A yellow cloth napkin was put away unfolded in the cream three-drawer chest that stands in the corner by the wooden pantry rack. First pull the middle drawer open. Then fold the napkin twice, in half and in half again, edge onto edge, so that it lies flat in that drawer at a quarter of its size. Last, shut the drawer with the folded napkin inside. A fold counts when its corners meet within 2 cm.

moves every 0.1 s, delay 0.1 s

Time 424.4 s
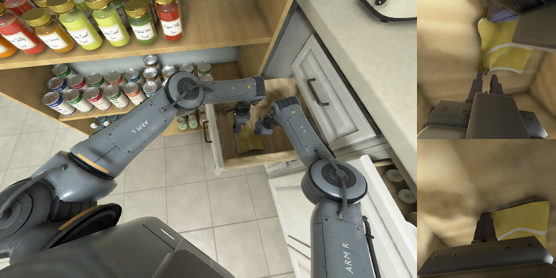C569 R567684331491599511492511401000e568587255 L536678330497596472502472404020e482580310 E531569

L503513498
L502513498
L502510499
L501507499
L500505499
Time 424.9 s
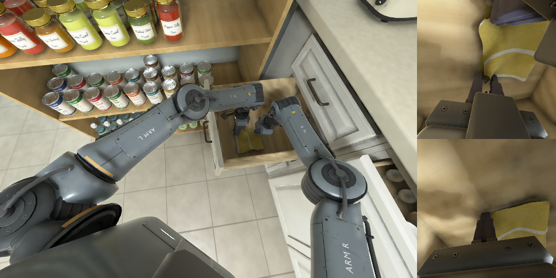C569 R567684331491599511492511401000e568587255 L537684329497596472502472404020e484585307 E531569

L500503499
L500503498
L500502496
L500502493
L500502492
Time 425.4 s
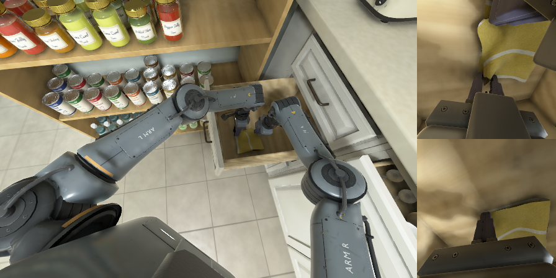C569 R567684332491599511492511401000e568587255 L538684328497596473503473404020e483585308 E531569

L500502492
L500502492
L499502492
L499502493
L499502493
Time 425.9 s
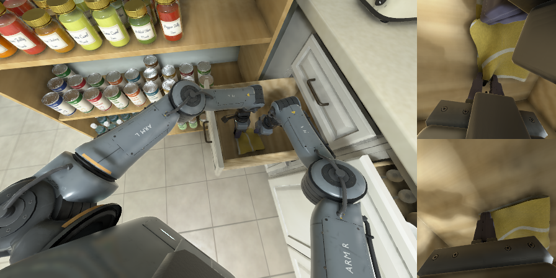C569 R567684332491599511492511401000e568587255 L538684325497596473503473404020e481584309 E531569

L499502493
L499502495
L499502496
hold
hold
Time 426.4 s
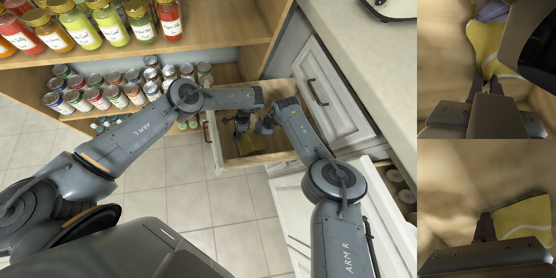C569 R567684332491599511492511401000e568587255 L538684324497596473502473404020e481584310 E531569

hold
R500496497500498499500
R501490496500496498500
R502485494500494498500
R501484493499492497540
R502489491498491497540
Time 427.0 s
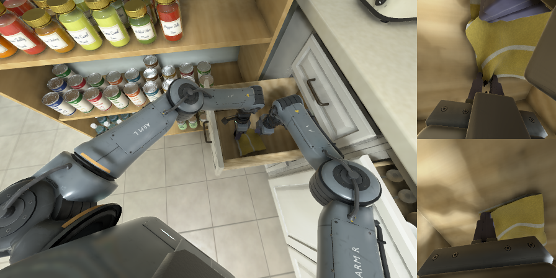C569 R567680330493599511499511401000e573582253 L538684324497596473502473404020e481584310 E531569

R501495491498490498540
R502499490497490498540
R502500490497489498540
R501501491497489498540
R502501491496490498537
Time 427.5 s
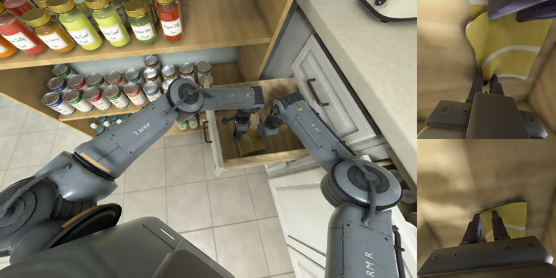C569 R568677325496600505520506402040e575579253 L538684324497596473502473404020e481584310 E531569

R501501491497490499500
R502503492497491499500
R502507494498494499500
R499510497499497499500
R500512498
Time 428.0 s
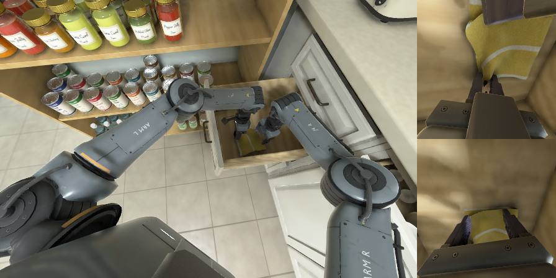C569 R569679321498600500534501406070e573580254 L538684324497596473502473404020e481584310 E531569

R500512499
R499511500
R499509500
R500506500
R500504499e498507499
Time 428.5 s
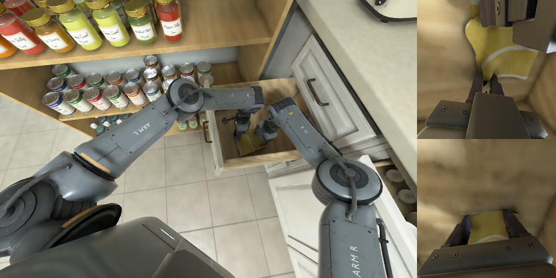C569 R569685321499600500535500406070e570584254 L538684324497596473502473404020e481584310 E531569

R500503499 L499502497499499501500
L500502496499497501500
L500502494498495500500
L500502492498494500500
L500502492498493500500
